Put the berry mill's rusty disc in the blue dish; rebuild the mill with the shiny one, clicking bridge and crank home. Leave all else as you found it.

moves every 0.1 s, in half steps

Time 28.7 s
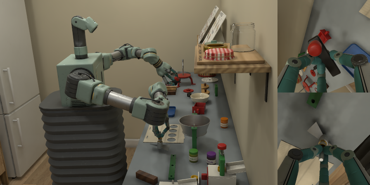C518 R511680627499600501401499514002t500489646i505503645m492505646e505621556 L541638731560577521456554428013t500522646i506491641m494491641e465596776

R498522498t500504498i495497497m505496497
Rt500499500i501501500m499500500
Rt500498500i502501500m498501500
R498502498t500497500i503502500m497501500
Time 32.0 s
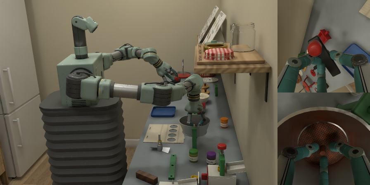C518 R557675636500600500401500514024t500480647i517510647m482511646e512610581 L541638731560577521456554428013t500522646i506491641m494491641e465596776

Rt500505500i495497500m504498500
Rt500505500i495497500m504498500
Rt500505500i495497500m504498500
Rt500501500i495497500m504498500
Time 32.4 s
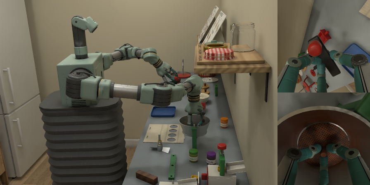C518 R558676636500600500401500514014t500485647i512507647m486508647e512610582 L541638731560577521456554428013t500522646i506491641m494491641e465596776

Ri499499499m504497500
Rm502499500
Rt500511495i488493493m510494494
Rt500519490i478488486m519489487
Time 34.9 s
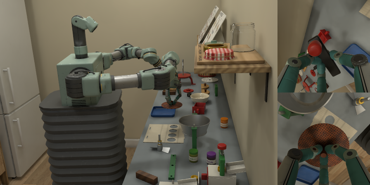C518 R532649666500600500401500512007t500489646i509506646m490506646e512596598 L541638731560577521456554428013t500522646i506491641m494491641e466596776

R496496496500500500500 B501501502
B503508511
B507520524
B511533538
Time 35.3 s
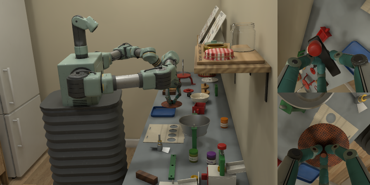C518 R532649668500600501400500510007t500489646i509506646m490506646e515596604 L540637734560577522457554427013t500522646i506491641m494491641e463596781

B514544550
B516552559
R497498510 B517556564
B517556565
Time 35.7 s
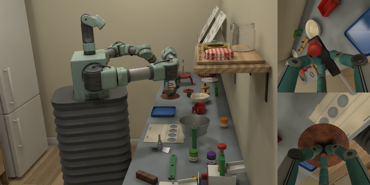C518 R532650711499600500400499493007t500489646i509506646m490506646e526596641 L529638777555577532470553421013t500522646i506491641m494491641e446596807

B516554563
B514549557
B512541547
B509530535
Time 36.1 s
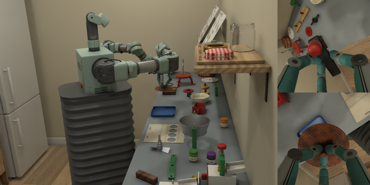C518 R524649750500600500403500477007t500489646i509506646m490506646e531596678 L511638814549577540484553417013t500522646i506491641m494491641e425596830

B506518522
hold
hold
hold
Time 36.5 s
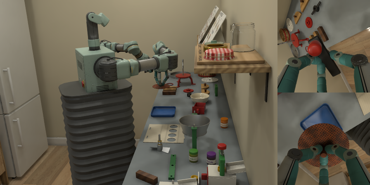C518 R522649758500600500404500473007t500489646i509506646m490506646e531596687 L506638822548577542487554417013t500522646i506491641m494491641e420596835

hold
hold
Ri471481476m529482475
hold
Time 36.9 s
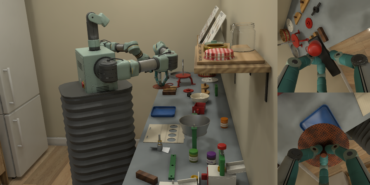C518 R522649758499600500404499473007t500489646i509506646m490506646e530596688 L506638822548577542487554417013t500522646i506491641m494491641e419596834

hold
hold
hold
hold
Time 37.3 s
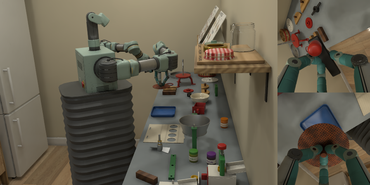C518 R522649758499600500404500473007t500488646i509506646m490506646e531596687 L506638821548577542487554417013t500522646i506491641m494491641e419596835

hold
hold
R499508497
R498522495
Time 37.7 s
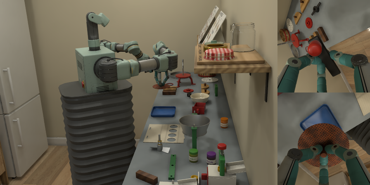C518 R522649758499600500404500473007t500488646i509506646m490506646e530596688 L506638822548577542487554417013t500522646i506491641m494491641e419596835

R498550495
R497576497
R496602499 L499496496
R496614499
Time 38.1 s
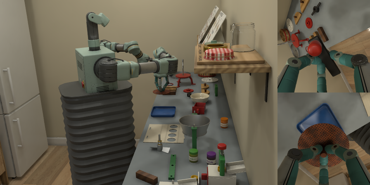C518 R522661758499600500404499473007t500488646i509506646m490506646e530603687 L506638821548577542487554417013t500522646i506491641m494491641e419596835

R496616499
R496606499
R497582497
R497554497501498498500
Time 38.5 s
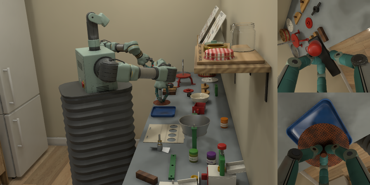C518 R522679758499600500404499473007t500488646i509506646m490506646e528615688 L506638822548577542487554417013t500522646i506491641m494491641e419596835

R497528497
hold
R499500497500500500500
R499496497
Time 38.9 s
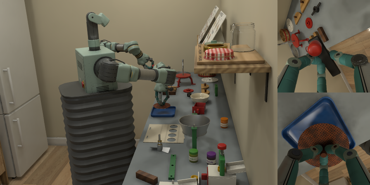C518 R522683758500600500404500472007t500488646i509506646m490506646e527618688 L506638822548577542487554417013t500522646i506491641m494491641e419596835

hold
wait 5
R501504498
R504514499
R510530502498500499500
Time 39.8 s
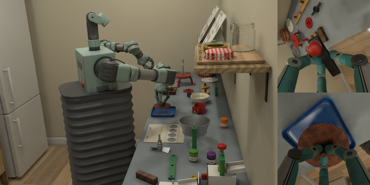C518 R522684758500600500404500472007t500488646i509506646m490506646e527618688 L506638822548577542487554417013t500522646i506491641m494491641e419596835

R511540504
R509548503
R504550501
R501542498
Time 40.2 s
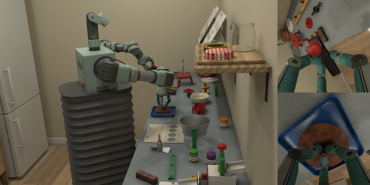C518 R524692759500600499404499472007t500488646i509506646m490506646e524622690 L506638822548577542487554417013t500522646i506491641m494491641e419596835

R499528496t500519489i478484484m524486482
R499514496t500507497i492494496m509495495
Rt500499500i501500500m499500500
R499500497t500498500i501501500m498501500
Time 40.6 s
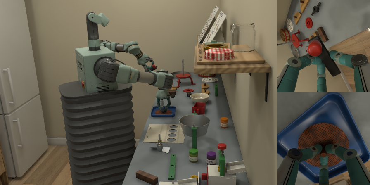C518 R524696759500600499404500472010t500487647i510506647m489507646e523625690 L506638822548577542487554417013t500522646i506491641m494491641e419596835

Rt500497499i502502499m498501499
Rt500497499i503502499m497502499
Rt500492499i508505499m493504500
Rt500494500i507504500m494503501
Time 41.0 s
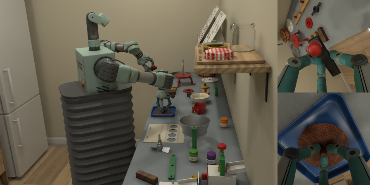C518 R524696759500600499404500472018t500482646i514508646m485509645e523625690 L506638822548577542487554417013t500522646i506491641m494491641e419596835

hold
Rt500499501i502501501
hold
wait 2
R499486497
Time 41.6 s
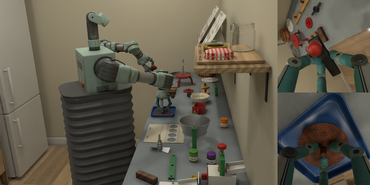C518 R524696759500600499404500472028t500478647i519511647m481511646e523625690 L506638822548577542487554417013t500522646i506491641m494491641e419596835

R499472497e501492503
R499446497
R498424495
R498406495
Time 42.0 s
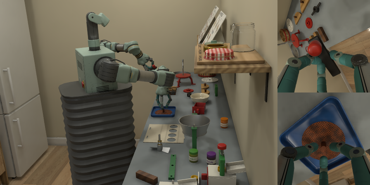C518 R524688759500600499404500472028t500478647i519511647m481511646e525622689 L506638822548577542487554417013t500522646i506491641m494491641e419596835

R497404497
R497420497
R499444497
R499468497
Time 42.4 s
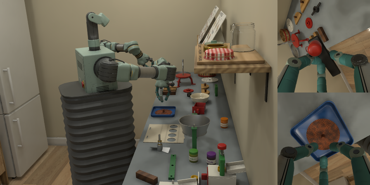C518 R524676759500600499404500472028t500478647i519511647m481511646e528613689 L506638822548577542487554417013t500522646i506491641m494491641e419596835

hold
hold
hold
B500500499
B500497492
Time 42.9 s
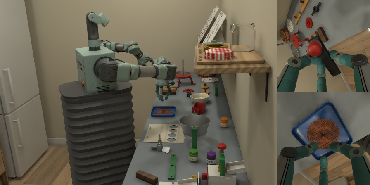C518 R524674759500600499404500473028t500478647i519511647m481511646e528612689 L507638821548577542487554417013t500522646i506491641m494491641e419596835

B500493478
B500488461
B499484447
B499480436
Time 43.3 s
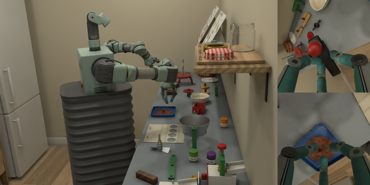C518 R533674742500600499401500484028t500478647i519511647m481511646e529612674 L523638806553577536477553419013t500522646i506491641m494491641e435596830

R498496493500500500500 B499477428
B499476424
B498476426
B498478431
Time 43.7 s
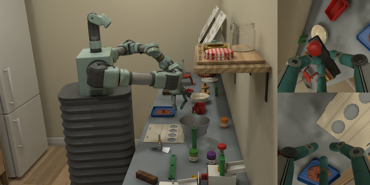C518 R544674708499600499400500505028t500478647i519511647m481511646e526612644 L548638772559577524460554426013t500522646i506491641m494491641e466596815

B499481439
B499485451
B500490466
B500495483
